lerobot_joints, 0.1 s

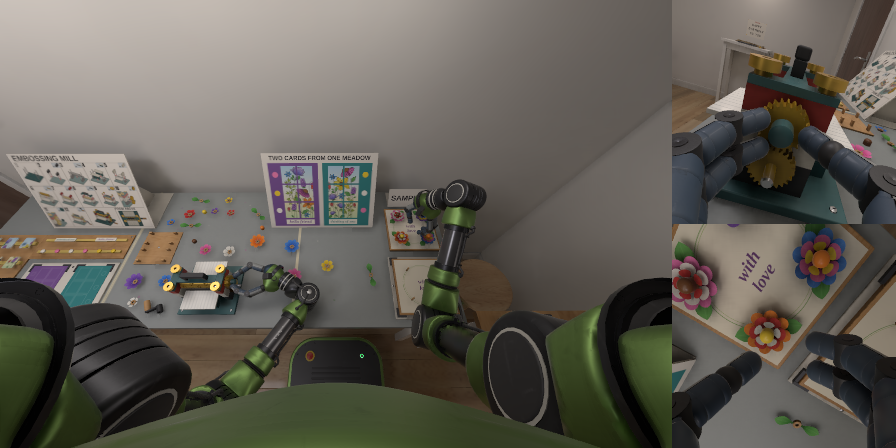R joints 16 10 115 32 -98 137, 526 -284 132, 0 0 -100, -76 -65 0, 31, tips 0 -25 145, 12 24 147, -12 23 146. L joints -31 -18 95 -98 -89 -160, 339 322 87, -10 99 3, 98 9 17, 20, tips 0 19 145, 12 -18 147, -12 -18 146. Torso joints 609. Base. Head 0 57. Camera 102 0 801, 54 0 -84, 0 -100 0
{"right_j1.pos": 15.5, "right_j2.pos": 10.2, "right_j3.pos": 115.3, "right_j4.pos": 32.5, "right_j5.pos": -98.4, "right_j6.pos": 136.9, "right_grip.pos": 25, "right_thumb_x.pos": 0.0, "right_thumb_y.pos": -24.8, "right_thumb_z.pos": 145.1, "right_index_x.pos": 11.5, "right_index_y.pos": 23.7, "right_index_z.pos": 146.5, "right_middle_x.pos": -11.5, "right_middle_y.pos": 23.5, "right_middle_z.pos": 146.4, "left_j1.pos": -31.2, "left_j2.pos": -17.7, "left_j3.pos": 94.6, "left_j4.pos": -98.4, "left_j5.pos": -89.2, "left_j6.pos": -160.1, "left_grip.pos": 16, "left_thumb_x.pos": 0.0, "left_thumb_y.pos": 19.0, "left_thumb_z.pos": 145.1, "left_index_x.pos": 11.5, "left_index_y.pos": -18.1, "left_index_z.pos": 146.8, "left_middle_x.pos": -11.5, "left_middle_y.pos": -17.8, "left_middle_z.pos": 146.3, "t1.pos": 608.8, "forward.pos": 0.0, "left.pos": 0.0, "turn_left.pos": 0.0, "pan.pos": 0.0, "tilt.pos": 57.3}

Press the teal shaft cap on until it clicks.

{"right_j1.pos": 15.6, "right_j2.pos": 10.2, "right_j3.pos": 115.2, "right_j4.pos": 32.5, "right_j5.pos": -98.4, "right_j6.pos": 136.9, "right_grip.pos": 25, "right_thumb_x.pos": 0.0, "right_thumb_y.pos": -24.9, "right_thumb_z.pos": 145.0, "right_index_x.pos": 11.5, "right_index_y.pos": 24.3, "right_index_z.pos": 146.5, "right_middle_x.pos": -11.5, "right_middle_y.pos": 24.2, "right_middle_z.pos": 146.3, "left_j1.pos": -32.9, "left_j2.pos": -16.9, "left_j3.pos": 93.9, "left_j4.pos": -98.0, "left_j5.pos": -90.8, "left_j6.pos": -160.4, "left_grip.pos": 17, "left_thumb_x.pos": 0.0, "left_thumb_y.pos": 19.7, "left_thumb_z.pos": 145.1, "left_index_x.pos": 11.5, "left_index_y.pos": -18.0, "left_index_z.pos": 146.8, "left_middle_x.pos": -11.5, "left_middle_y.pos": -18.8, "left_middle_z.pos": 146.3, "t1.pos": 608.8, "forward.pos": 0.0, "left.pos": -0.1, "turn_left.pos": 0.0, "pan.pos": 0.0, "tilt.pos": 57.3}
